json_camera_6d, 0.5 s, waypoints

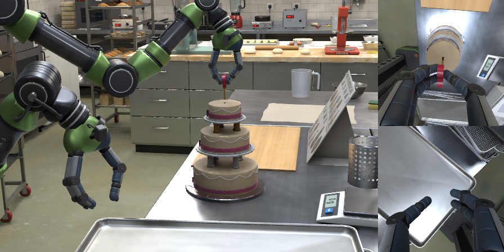R -166 132 1080, 23 97 -2, -79 18 -58, 36, tips 0 -27 145, 12 26 147, -12 26 146. L 106 -140 1717, -6 98 17, 97 10 -21, 4, tips 0 11 145, 12 -11 146, -12 -9 147. Base. Camera 656, -2 -97 -26
{"right": {"position": [-0.166, 0.132, 1.080], "rotation": [0.564, -0.151, -0.812, -0.793, 0.175, -0.583], "gripper": 0.036, "thumb": [0.000, -0.027, 0.145], "index": [0.012, 0.026, 0.147], "middle": [-0.012, 0.026, 0.146]}, "left": {"position": [0.106, -0.140, 1.717], "rotation": [0.222, -0.156, 0.962, 0.973, 0.101, -0.208], "gripper": 0.004, "thumb": [0.000, 0.011, 0.145], "index": [0.012, -0.011, 0.146], "middle": [-0.012, -0.009, 0.147]}, "base": [0.000, 0.000, 0.000]}

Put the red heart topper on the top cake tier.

{"right": {"position": [-0.166, 0.132, 1.080], "rotation": [0.563, -0.151, -0.812, -0.793, 0.176, -0.583], "gripper": 0.037, "thumb": [0.000, -0.027, 0.145], "index": [0.012, 0.026, 0.147], "middle": [-0.012, 0.026, 0.147]}, "left": {"position": [0.106, -0.133, 1.719], "rotation": [0.274, -0.146, 0.951, 0.957, 0.136, -0.255], "gripper": 0.000, "thumb": [0.000, -0.009, 0.135], "index": [0.012, 0.007, 0.137], "middle": [-0.012, 0.009, 0.138]}, "base": [0.000, 0.000, 0.000]}
